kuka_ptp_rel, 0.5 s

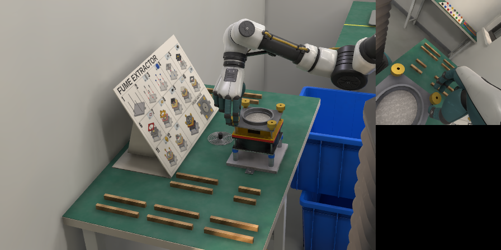R joints 21 33 95 71 -102 -64, 446 -308 156, 0 0 -100, 18 98 0, 36, tips 15 21 124, 23 72 125, 6 72 125, -10 40 66, -21 39 59. Torso joints 438. Base. Camera 374 991 893, 14 -85 -50, -99 -12 -6

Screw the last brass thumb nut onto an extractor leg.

PTP_REL {A1 0.16, A2 -0.15, A3 -0.27, A4 -0.18, A5 -0.05, A6 -0.17}
GRIP(21.2)
SET_thumb({thumb_x 0.2, thumb_y 5.8, thumb_z 0.1})
SET_index({index_x 0.0, index_y -5.6, index_z 0.0})
SET_middle({middle_x 0.0, middle_y -7.5, middle_z 0.0})
SET_little({little_x -1.0, little_y 0.0, little_z 0.9})
